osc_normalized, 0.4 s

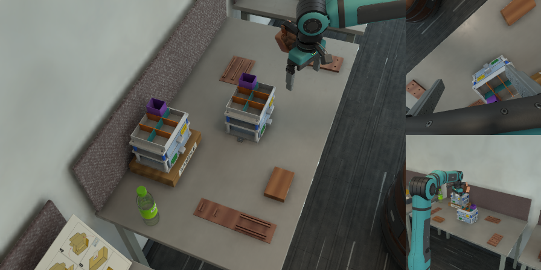R 599 409 922, 0 0 -100, 8 100 0, 110. Camera 94 1246 1860, 48 -39 -78, -70 -71 -8

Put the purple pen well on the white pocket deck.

done
